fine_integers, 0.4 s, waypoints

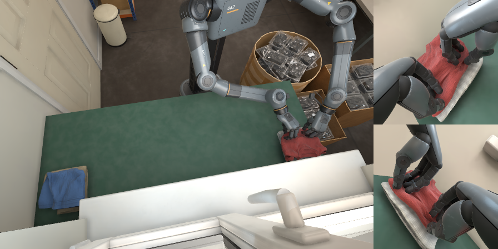R 670 59 45, 41 -2 -91, 90 17 40, 9, tips 17 34 123, 25 60 125, 6 59 124, -13 54 121. L 692 152 43, -1 -10 -99, -77 64 -6, 8, tips 17 -33 123, 24 -57 124, 6 -58 124, -13 -53 121. Base. Camera 743 -566 974, -34 17 -93, 42 91 1
67039,5876,4478,18016,21223,3720,890,1716,3391,12339,2465,5973,12453,560,5890,12440,-1320,5395,12054,69193,15150,4251,13112,-27944,1333,841,1680,-3279,12332,2442,-5719,12409,560,-5822,12430,-1310,-5305,12113,0,0,0

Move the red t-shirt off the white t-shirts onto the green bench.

65842,5819,4391,18031,21229,3690,895,1712,3319,12357,2460,5888,12391,560,5865,12434,-1325,5378,12045,69183,15163,4064,13104,-27919,1301,854,1664,-3273,12331,2450,-5713,12444,560,-5831,12452,-1318,-5286,12113,10,0,-3
